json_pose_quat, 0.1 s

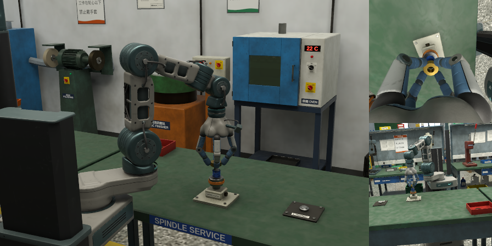R 381 -308 146, 0 0 -100, -34 94 1, 32, tips 0 -24 156, 24 0 157, 0 27 158, -26 0 157. Base. Camera -1013 -762 678, 89 37 -26, 37 -93 -2
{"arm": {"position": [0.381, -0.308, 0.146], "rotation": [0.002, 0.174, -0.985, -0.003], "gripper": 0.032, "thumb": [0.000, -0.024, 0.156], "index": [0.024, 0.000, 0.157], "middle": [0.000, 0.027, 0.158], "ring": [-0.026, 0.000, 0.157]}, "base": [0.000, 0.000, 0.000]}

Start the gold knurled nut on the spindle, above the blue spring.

{"arm": {"position": [0.381, -0.309, 0.138], "gripper": 0.017, "thumb": [0.000, -0.014, 0.152], "index": [0.002, 0.004, 0.146], "middle": [0.000, 0.003, 0.146], "ring": [-0.003, 0.004, 0.146]}}
